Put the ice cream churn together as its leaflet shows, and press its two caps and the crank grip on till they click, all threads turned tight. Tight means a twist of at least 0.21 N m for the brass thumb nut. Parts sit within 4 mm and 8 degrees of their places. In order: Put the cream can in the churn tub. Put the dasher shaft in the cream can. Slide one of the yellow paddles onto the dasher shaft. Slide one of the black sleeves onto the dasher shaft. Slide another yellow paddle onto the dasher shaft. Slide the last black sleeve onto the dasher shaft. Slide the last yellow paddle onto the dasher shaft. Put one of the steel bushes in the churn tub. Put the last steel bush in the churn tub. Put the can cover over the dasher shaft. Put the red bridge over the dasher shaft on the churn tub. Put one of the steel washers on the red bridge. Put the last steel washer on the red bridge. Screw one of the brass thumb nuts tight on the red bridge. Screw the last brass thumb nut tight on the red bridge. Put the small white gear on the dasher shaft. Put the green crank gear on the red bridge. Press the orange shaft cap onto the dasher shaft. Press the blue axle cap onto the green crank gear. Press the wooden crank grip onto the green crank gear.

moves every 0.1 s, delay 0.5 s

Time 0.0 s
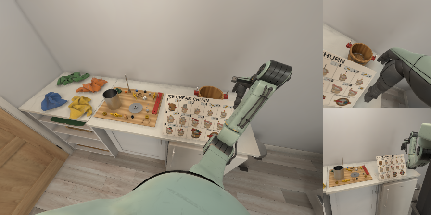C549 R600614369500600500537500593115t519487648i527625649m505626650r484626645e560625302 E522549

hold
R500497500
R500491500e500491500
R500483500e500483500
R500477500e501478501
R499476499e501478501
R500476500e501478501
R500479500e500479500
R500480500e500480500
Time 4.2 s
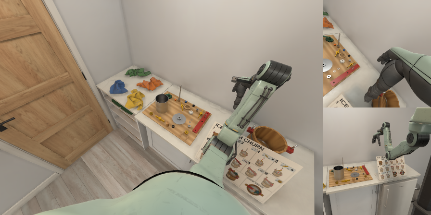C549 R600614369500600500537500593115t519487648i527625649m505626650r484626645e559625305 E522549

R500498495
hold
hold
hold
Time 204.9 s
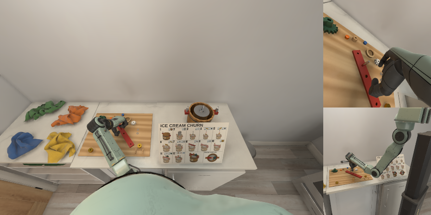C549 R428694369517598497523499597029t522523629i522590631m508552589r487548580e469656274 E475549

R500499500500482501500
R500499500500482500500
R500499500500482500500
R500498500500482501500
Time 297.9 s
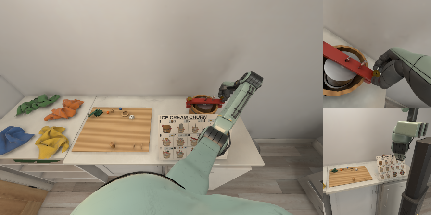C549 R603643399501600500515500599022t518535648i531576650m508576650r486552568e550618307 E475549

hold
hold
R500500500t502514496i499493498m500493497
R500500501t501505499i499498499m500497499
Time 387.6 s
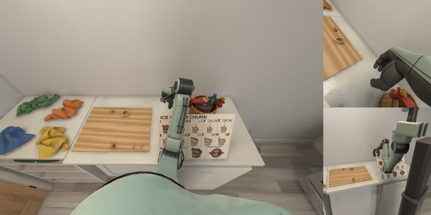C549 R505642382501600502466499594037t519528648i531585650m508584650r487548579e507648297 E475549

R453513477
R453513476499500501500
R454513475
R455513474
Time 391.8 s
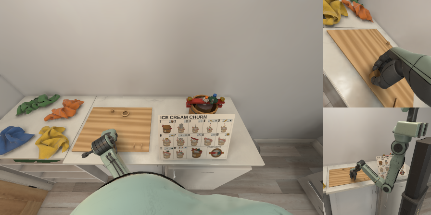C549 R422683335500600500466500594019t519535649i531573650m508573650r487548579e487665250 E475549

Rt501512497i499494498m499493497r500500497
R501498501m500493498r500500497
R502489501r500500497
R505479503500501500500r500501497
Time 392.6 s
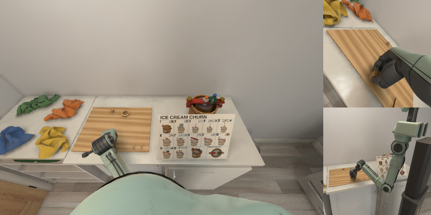C549 R422681335500600500466500594016t520538648i531572649m508573650r487548573e487665251 E475549

R543482527500504499500r500502499
R543482526500504499500
R542481526501504499500i499491497m500491496r500501499
R542482526501505499500
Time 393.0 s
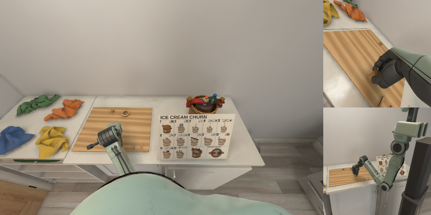C549 R435672343499600500470500595015t520538648i531572650m508573650r487550569e486664256 E475549

R543482526500505499500
R542482526500504499500
R542482526500504499500
R543482526500504500500
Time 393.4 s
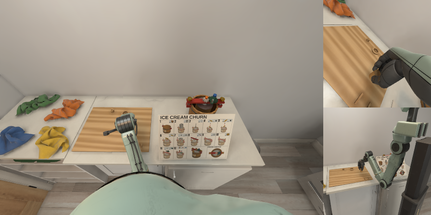C549 R454664355499600500475500597015t520538648i531572650m507572650r487552568e487662265 E475549

R544481524500504500500
R545481522500505499500
R545480520501505499500t500516495i498492497
R545480518501504499500
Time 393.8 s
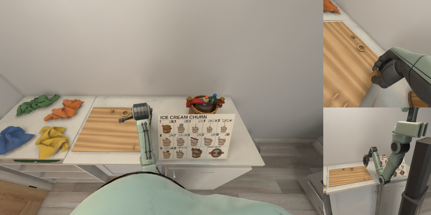C549 R472656366500600500482500598015t520538648i531572650m507572650r487552567e491659277 E475549

R546480515500504499500
R547480513500505500500
R548480511500505500500
R547479509500505500500
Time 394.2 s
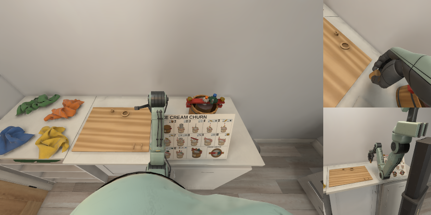C549 R492647376499600500488500599015t520538648i531572650m507572650r487552567e498653289 E475549

R548479506500505499500
R548479504501505499500
R548478503501505499500
R548479501500505500500
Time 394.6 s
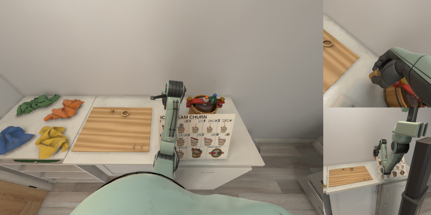C549 R513639382499600500495500600015t520538648i531572650m507572650r487552567e508647298 E475549

R548479500500504500500
R549479500500505499500
R549478500500505499500
R548478499500505499500
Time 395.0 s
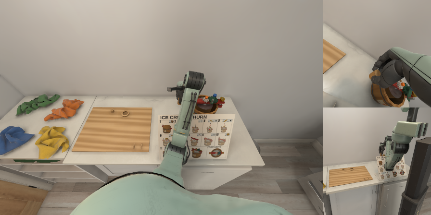C549 R534629384500600500503500600015t520538648i531572650m507572650r487552567e520640305 E475549

R548478499501505500500
R547480500501505500500
R541489500500504499500t499516495
R531499500500503499500
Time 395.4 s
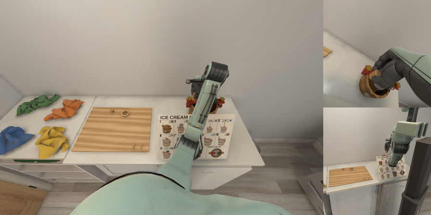C549 R556620385500600500509500600015t520538648i531572650m507572650r487552567e533630308 E475549

R516508500
R504512500
R499509499
hold
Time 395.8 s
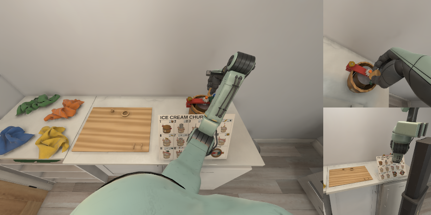C549 R576612385499600500516500599015t519538648i531572650m507572650r487552567e544621310 E475549

hold
hold
hold
hold
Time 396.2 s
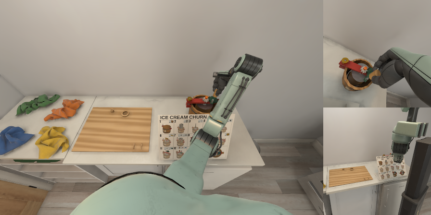C549 R580616384500600500518500598015t519538648i531571649m507572650r487552567e546622308 E475549

hold
R499507500
R499513501501500499500
R499514501
R499512500500500499500
R499510500
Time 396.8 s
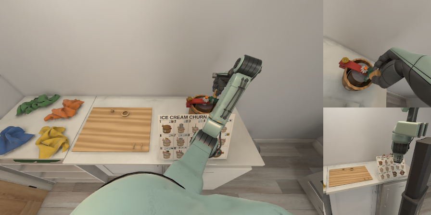C549 R580616384500600500518500598015t519538648i531571649m507572650r487552567e545622308 E475549

R500509500
R500510500
R500511499
R500511500
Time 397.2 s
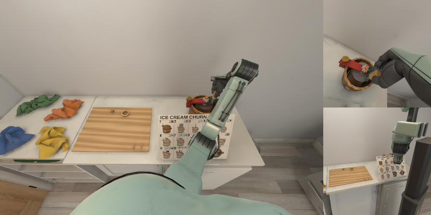C549 R580621385501600501518499598015t519538648i531571649m507572650r487552567e543626306 E475549

R500510500
R499506500
hold
R500500500
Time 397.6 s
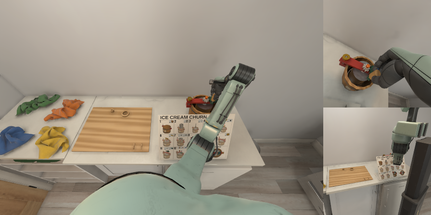C549 R580625385501600501518499598015t519538648i531571649m507572650r487552567e542629304 E475549

hold
Rt501519493i499491497m500490495
R500501499t502527490i498487496m500486494
R500502499t502528489m500485493
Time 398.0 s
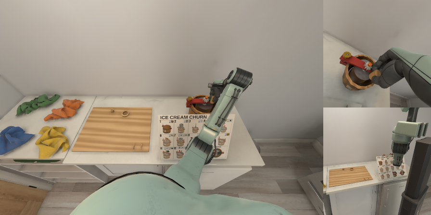C549 R580629385501600501518499598015t519538648i531571649m507572650r487552567e541630303 E475549

R500503500t502529489i497486495m499484493
R499506500
R499509500
R500513500t503529489i497487495
R500513501
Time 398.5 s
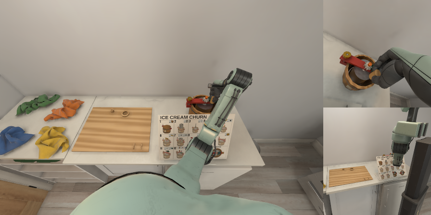C549 R580629385501600501518499598014t519539648i531571650m508573650r487552567e541630303 E475549

R500512501t505529489i497487495m500485494
R500509501
R500505501
R500502501
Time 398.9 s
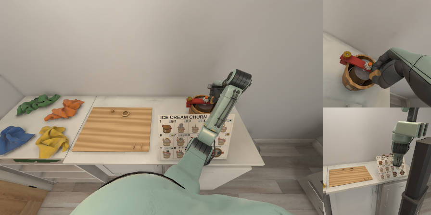C548 R580630385502600502517498598013t518539648i531570649m507572649r487552567e541631303 E475549

R500498501
R500497501
R500496500
R500496499
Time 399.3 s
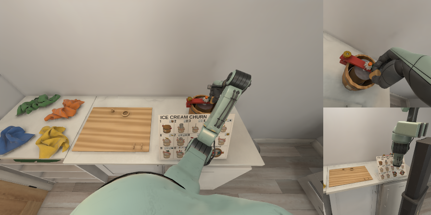C548 R580630385502600502517498598014t519539648i531570649m508572650r487552567e541631303 E475549

R500496499
hold
hold
hold
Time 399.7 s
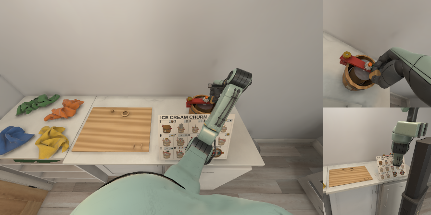C549 R580629385501600501517499598014t519539648i531571650m508572650r487552567e541630303 E475549

R499496499t502516495i499492497m500491496
Rt500501500i500499500m500499500
R499496499t500499500i500501500m500501500
R499496499
Rt500500499i499500499m500500499
R499498499t500499499i499500499m500500499
R497489499t500496500i500504500m500503499
